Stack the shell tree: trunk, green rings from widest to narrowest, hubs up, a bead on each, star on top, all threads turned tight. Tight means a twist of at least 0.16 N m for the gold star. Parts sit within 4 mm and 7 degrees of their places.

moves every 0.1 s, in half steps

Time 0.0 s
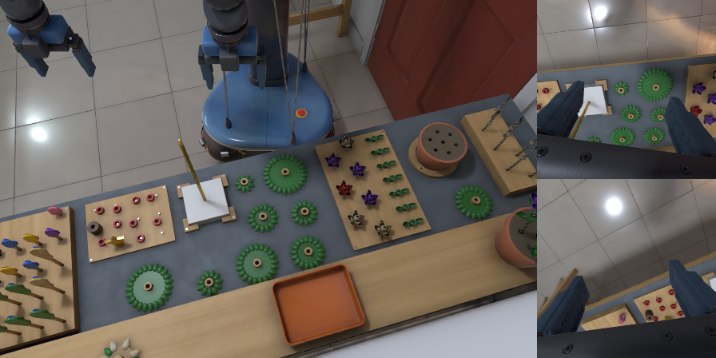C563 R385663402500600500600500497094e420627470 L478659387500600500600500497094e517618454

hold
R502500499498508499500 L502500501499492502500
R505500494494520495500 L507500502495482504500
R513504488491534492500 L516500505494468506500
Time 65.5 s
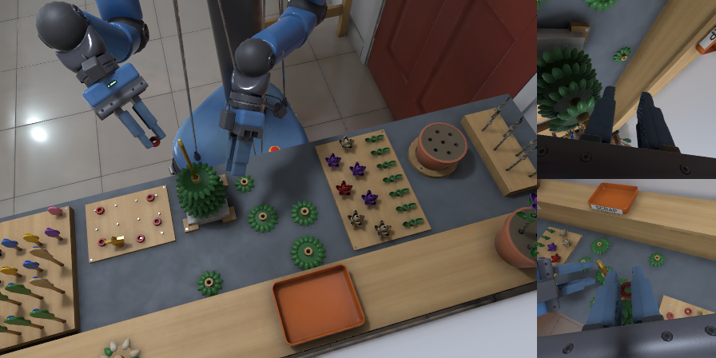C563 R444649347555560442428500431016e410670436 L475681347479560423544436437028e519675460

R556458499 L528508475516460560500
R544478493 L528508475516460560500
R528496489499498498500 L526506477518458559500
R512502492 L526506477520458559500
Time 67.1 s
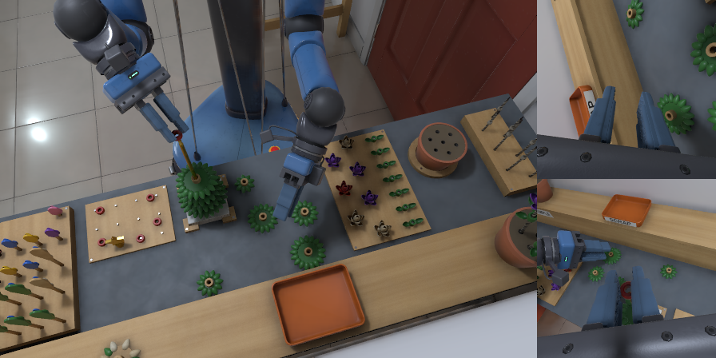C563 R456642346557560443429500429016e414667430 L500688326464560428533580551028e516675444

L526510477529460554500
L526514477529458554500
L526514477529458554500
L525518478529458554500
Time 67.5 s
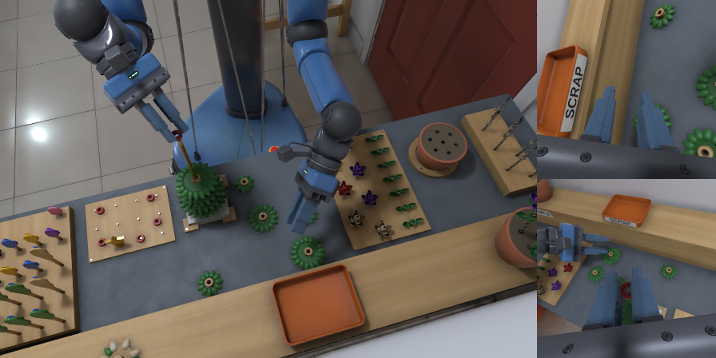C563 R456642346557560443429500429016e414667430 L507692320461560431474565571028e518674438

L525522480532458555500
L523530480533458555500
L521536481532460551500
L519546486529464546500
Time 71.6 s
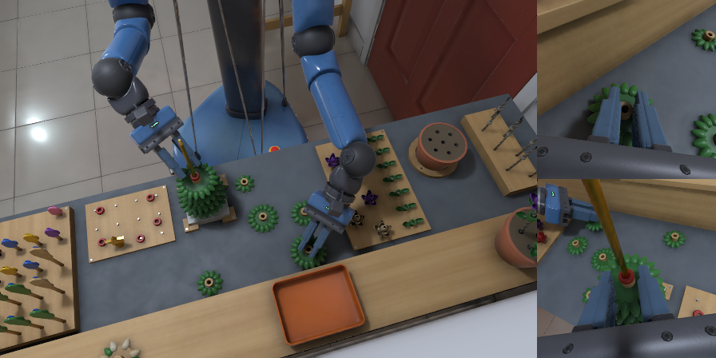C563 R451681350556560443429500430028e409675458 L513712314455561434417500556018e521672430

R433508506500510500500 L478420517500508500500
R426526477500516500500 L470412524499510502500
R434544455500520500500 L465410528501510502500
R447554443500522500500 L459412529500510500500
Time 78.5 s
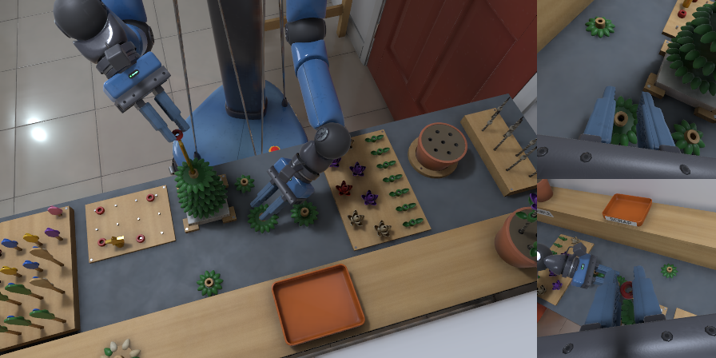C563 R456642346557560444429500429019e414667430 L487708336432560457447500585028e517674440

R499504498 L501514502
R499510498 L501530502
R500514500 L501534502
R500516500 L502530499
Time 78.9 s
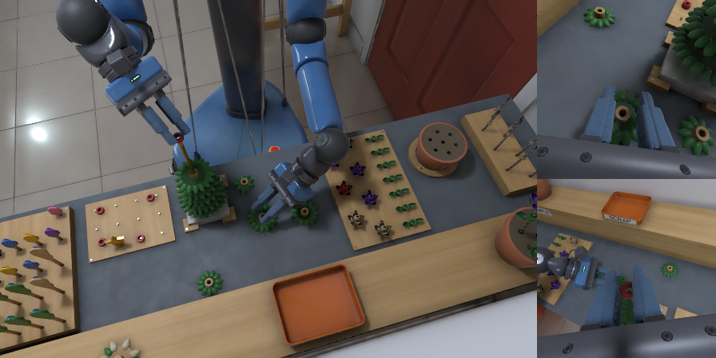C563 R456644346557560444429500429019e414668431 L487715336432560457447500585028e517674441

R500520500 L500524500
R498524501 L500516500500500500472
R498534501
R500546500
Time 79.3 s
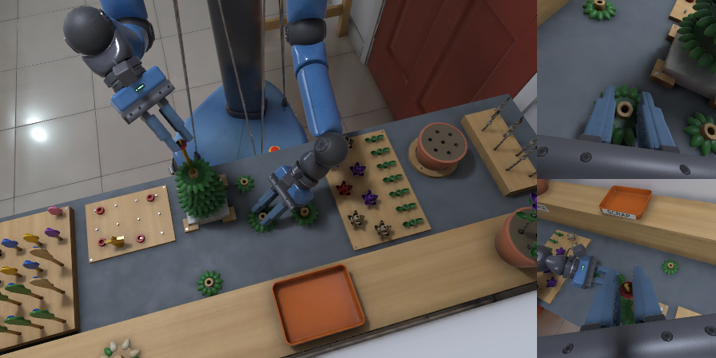C563 R456651346557560444429500429019e413670436 L487717336432560457447500585023e517674440

R500560500
R500570500
R500574500
R498572501
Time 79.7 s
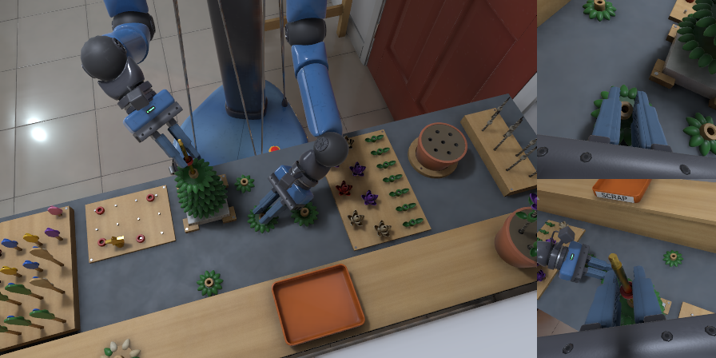C563 R456665346557560444429501429019e412672445 L487717336432560457447500585018e517674440

R498560501
R500544500
R500526500
R500514500500500500510
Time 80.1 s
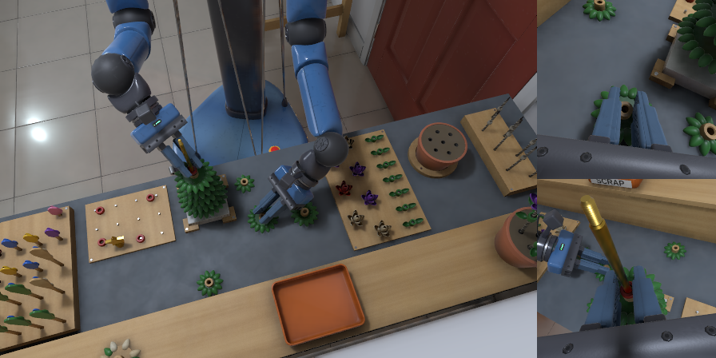C563 R456675346557560444429500429019e411674450 L487717336432560457447500585018e517674440

R500504500500500500509
hold
hold
hold
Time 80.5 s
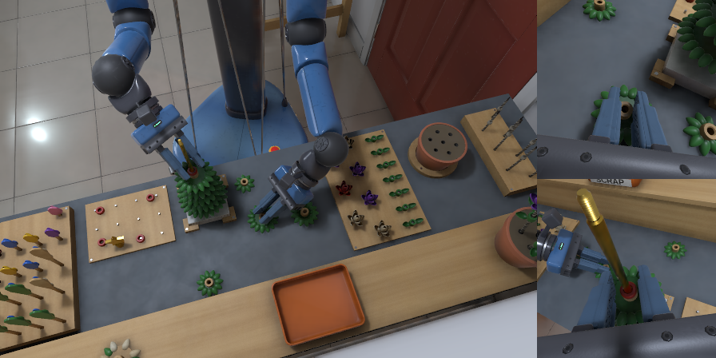C563 R456676346557560444429500429029e411674450 L487717336432560457447500585018e517674440

hold
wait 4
R488496514 L500488500
R471492528 L500472500
R457496536500492500500 L497450503
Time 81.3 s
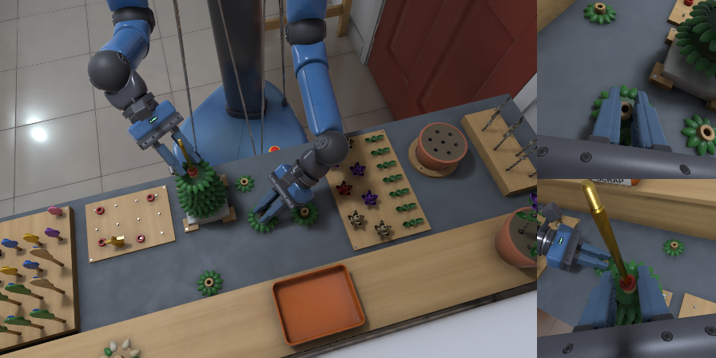C563 R453675349557560444429500429028e410674453 L487715336432560457447500585018e517674440

R447506537500482500500 L493430504
R444526523500472500500 L489412505
R450542507500466500500 L485398507
R455550495501464502500 L481394508
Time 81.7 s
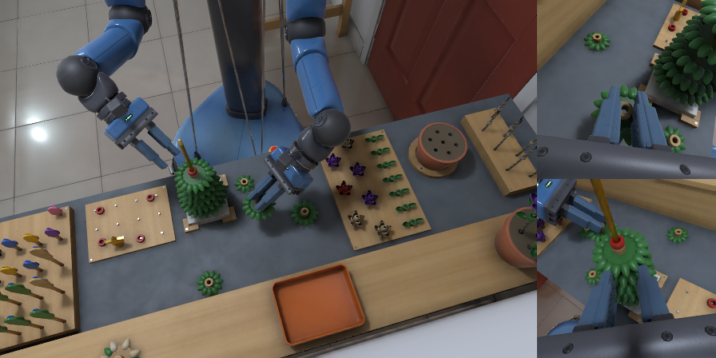C563 R441680354567560456444500417028e407674454 L485696338433560457446500584018e516674441

R456552493501462502500 L480394508
R458552492500462500500 L478396511500500500500
R458554492500464500500 L476396511500498500500
R456554493500464500500 L474396512501498502500
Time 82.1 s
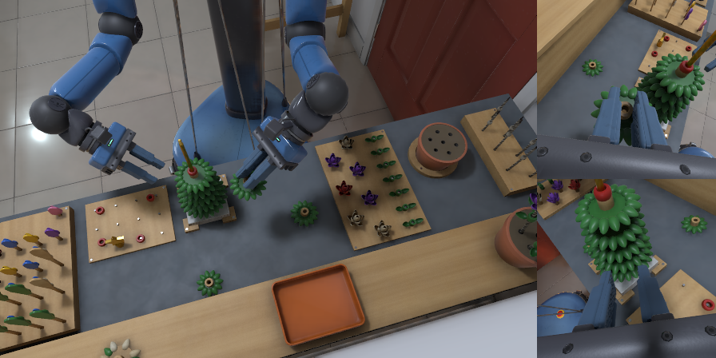C563 R433690352576560474467500406028e403672443 L481675340433560457446501584018e516674436

R458552494501464502500 L472398513501498502500
R465552494501466502500 L467400514500498500500
R469554495499472502500 L459404517500498500500
R480546498498482501500 L444412521
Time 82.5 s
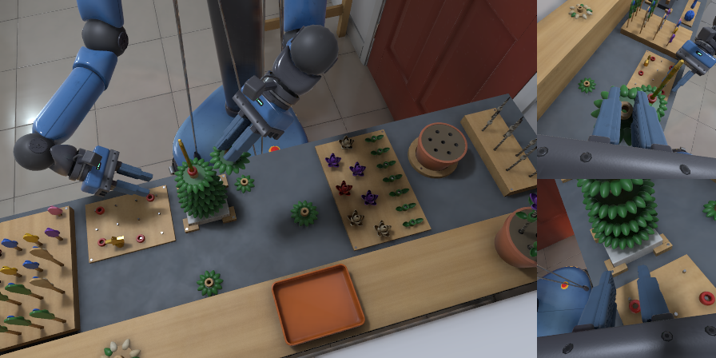C563 R423704351580560496495500400028e398667430 L473650343434560455444500583018e514671426

R492534500500490500500 L430426526500502500500
R496518501501496502500 L425452521500504500500
L426478512501506502500
L444498501
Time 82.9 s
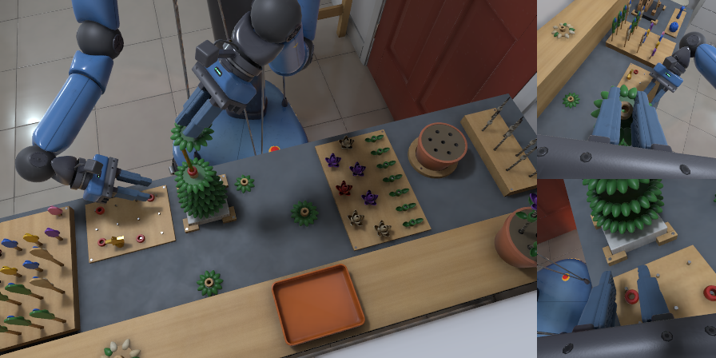C563 R422709351580560500500500400028e397666427 L459639347433561456445500584018e507668418

L467508493
L486506494
hold
hold
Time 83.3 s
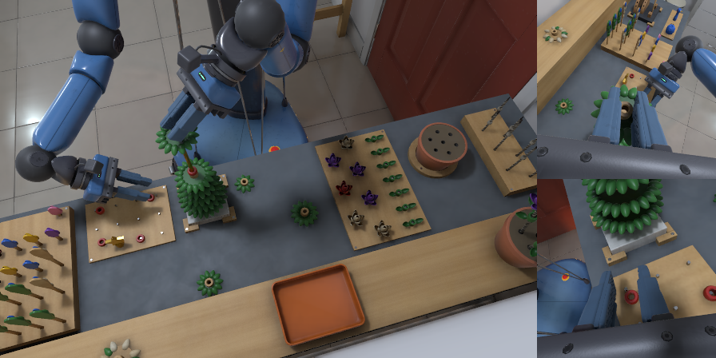C563 R422708351580560500500500400028e397666427 L452640346432560457446500584018e505668418

hold
R502514499 L501506502
R502528501 L500512500
R501532502 L502518499
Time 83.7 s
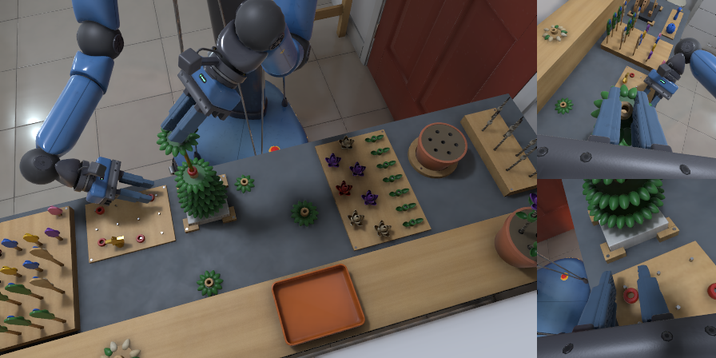C563 R423712351580560500500500400028e397665427 L452641346432560457446500584018e506668419

R500532500 L502520501
R500524500 L501524502
R500514500500498500472 L498530501
R500508500 L500542500
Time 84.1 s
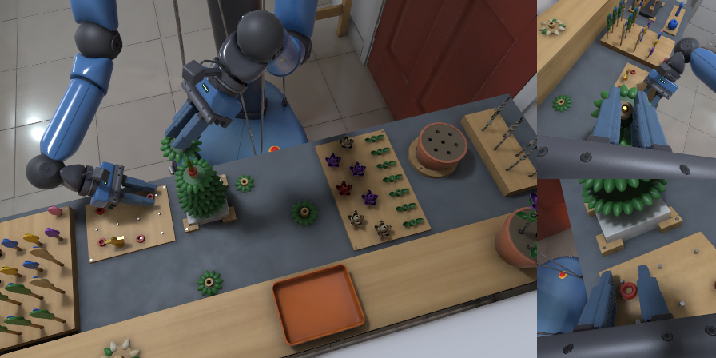C563 R422717351580560501501500400028e397665426 L452648346432560457446500584018e507670424

L500556500
L500572500
L501582502
L501572502
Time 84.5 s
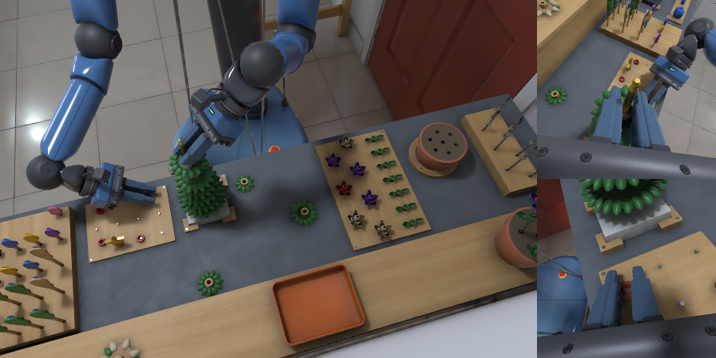C563 R423717351580560501501500400017e397665426 L452665346432560457446499584016e510673434

L500554500
L500534500
L501518502499500498512
hold
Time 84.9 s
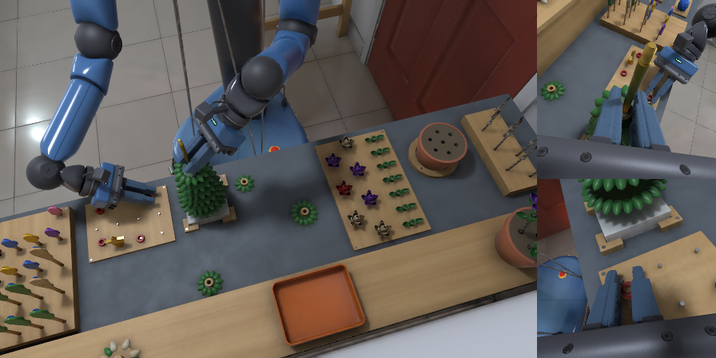C563 R423717351580560501501500400016e397665426 L452671346433560457446500584016e511674439

L500500500
hold
hold
hold
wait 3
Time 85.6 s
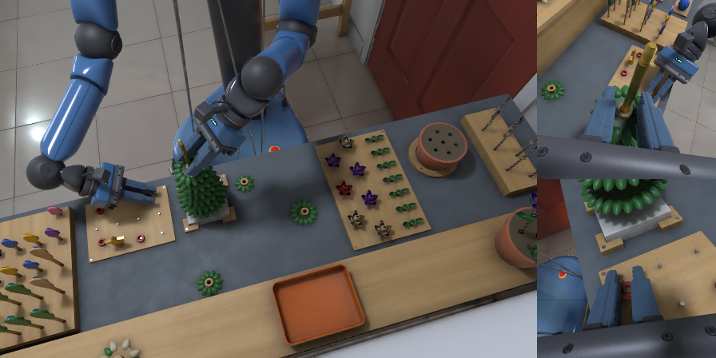C563 R423717351580560501501500400016e397665426 L452671346433560457446500584028e511674439

hold
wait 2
R500488500 L516496510
R501474502500502500500 L531492520
R505454503500506500500 L549492525500494500500
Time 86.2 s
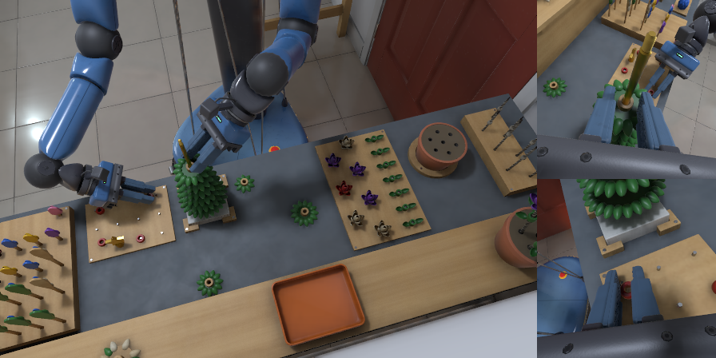C563 R422715351580560500500500400016e397665427 L456670348433560457446500584028e512674441

R511436501500510500500 L568496523500488500500
R521420500500516500500 L583508510500478500500
R531412499500522500500 L590522493500470500500
R535408500499524498500 L591534483500466500500
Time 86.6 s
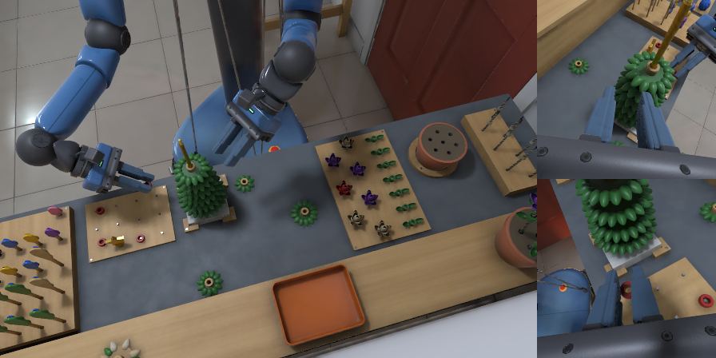C563 R427698351579561490488500401016e400669434 L473672350440560447434500575028e515675451

R537408499499524498500 L589542475500466500500
R537408499499526498500 L585552472500466500500
R538410501501526498500 L582558473500466500500
R538410501501526498500 L576560475500466500500
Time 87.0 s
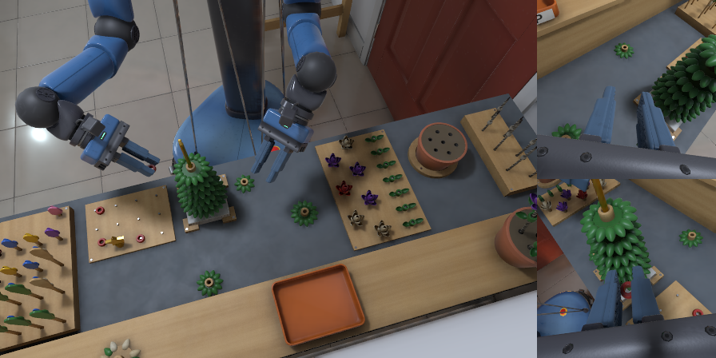C563 R434680351576561476471500404016e403671439 L490682345453560435419499558028e515675459

R537410499500526500500 L574562475499464498500
R537410499500526500500 L569564479499464498500
R537410499499528498500 L563564481499466498500
R541410498499528498500 L554564484500470500500
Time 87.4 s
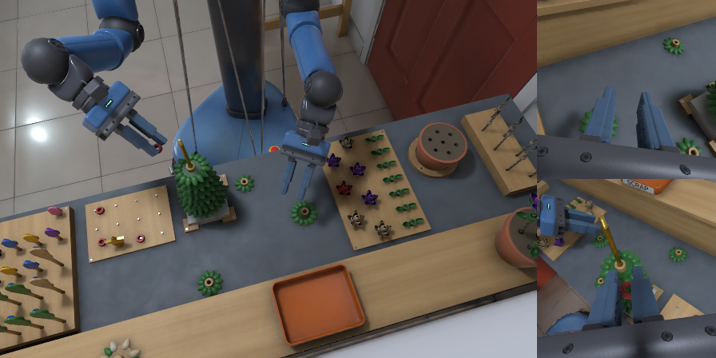C563 R443658351569561460449500414016e407671438 L508697340475560424405500532028e514674463

R543416495500528500500 L542560487500474500500
R545430488500528500500 L527548492500482500500
R543448485499524498500 L511532496500490500500
R535474483499516498500 L504516499499494498500
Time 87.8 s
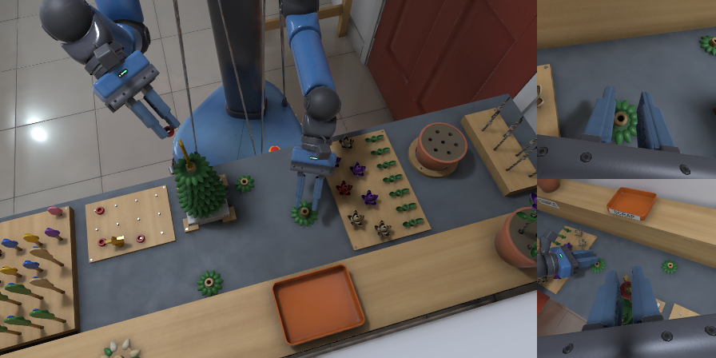C563 R453642348559560446433500426016e412668431 L514708338485560421402499518028e514674463

R524496482500510500500
R511504488 L498500501500500500500
R503502497
hold
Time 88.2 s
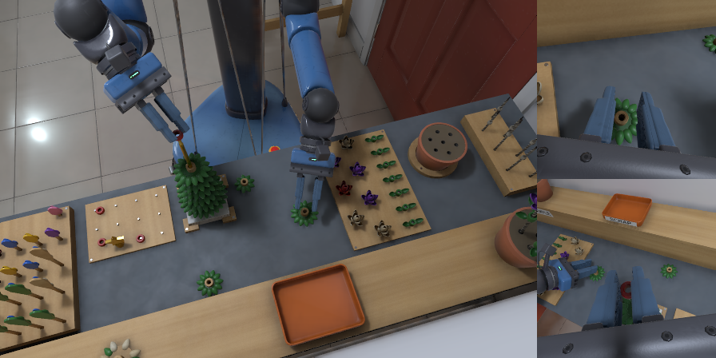C563 R456642346557560444429500429016e414667430 L514709338486560421401500517028e514674464

hold
R499506502 L500512500
R498512501 L500528500
R498514501 L498534501
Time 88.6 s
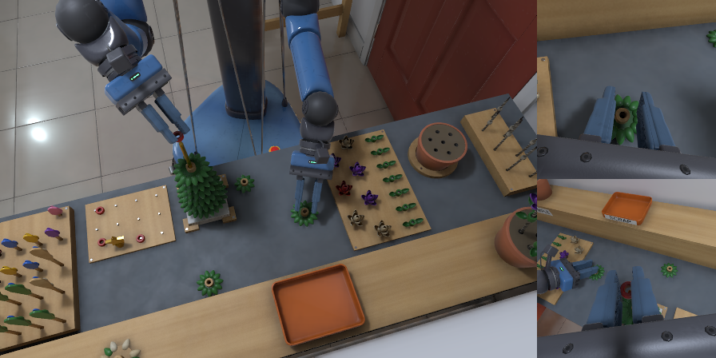C563 R456644346557560444429500429016e414668431 L514713338486560421401500517028e514674463

R498516501 L498530501
R500522500 L500522500
R500528500 L500514500500500500472
R500536500 L500506500
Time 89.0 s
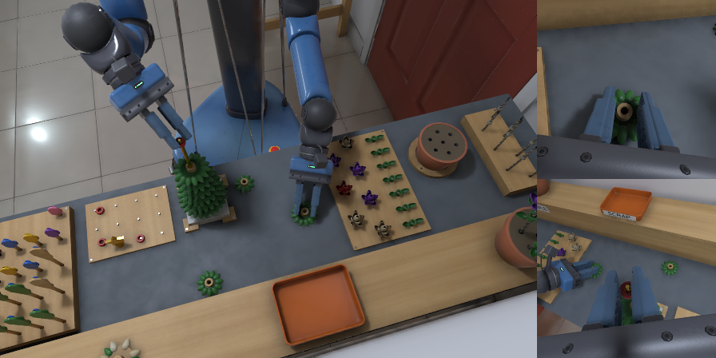C563 R456649346557560444429500429016e413669435 L514717337486560421401500517026e514674463

R500548500
R498564501
R499574502
R499564502 L501500502
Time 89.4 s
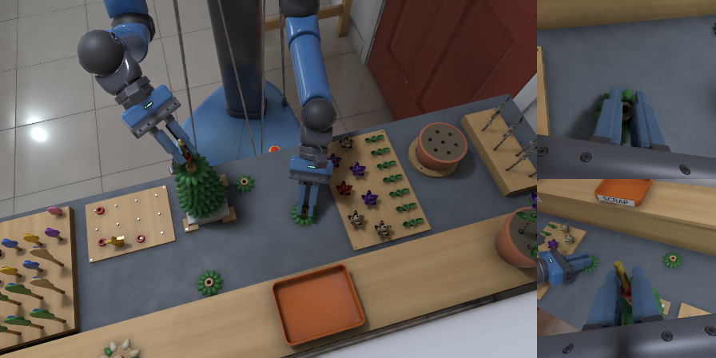C563 R456663346557560444429500429016e412672444 L514717337486560421401500517016e514674463

R498546501
R500528500
R501516502500502500512
R498506501
